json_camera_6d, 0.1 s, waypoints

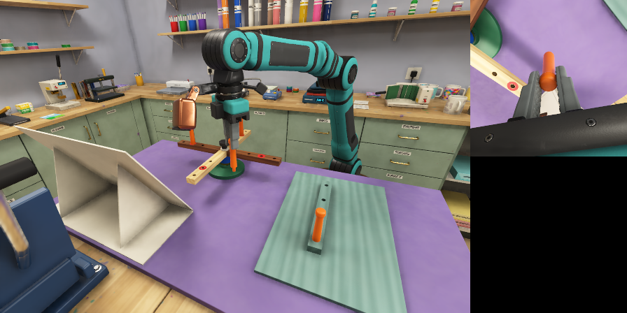R -8 -37 601, 5 88 47, 49 39 -78, 19. Camera 440, -5 -88 -47
{"arm": {"position": [-0.008, -0.037, 0.601], "rotation": [0.871, -0.271, 0.410, 0.489, 0.385, -0.783], "gripper": 0.019}}

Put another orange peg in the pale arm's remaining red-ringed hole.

{"arm": {"position": [-0.049, -0.050, 0.618], "rotation": [0.871, -0.270, 0.411, 0.489, 0.390, -0.780], "gripper": 0.009}}
